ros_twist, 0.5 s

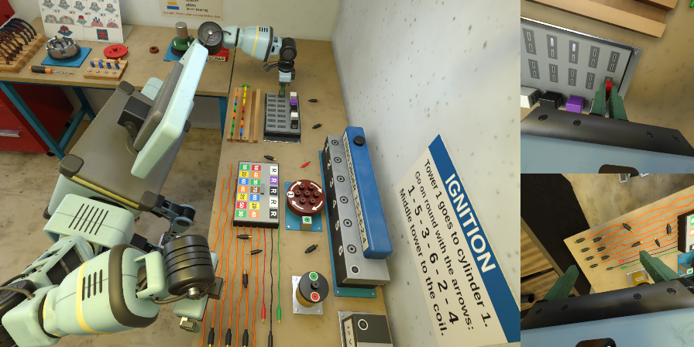R 440 -373 269, 0 0 -100, 0 100 0, 110. L 510 590 69, 1 0 -100, -14 99 0, 8. Base. Camera 543 -495 912, -5 58 -81, 98 17 6

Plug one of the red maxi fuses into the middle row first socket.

right_twist: {linear: {x: 0.000, y: 0.000, z: 0.000}, angular: {x: 0.00, y: 0.00, z: 0.00}}
right_gripper: {position: 0.110}
left_twist: {linear: {x: 0.000, y: -0.002, z: -0.020}, angular: {x: 0.00, y: 0.00, z: 0.00}}
left_gripper: {position: 0.000}
cmd_vel: {linear: {x: 0.000, y: 0.000}, angular: {z: 0.000}}
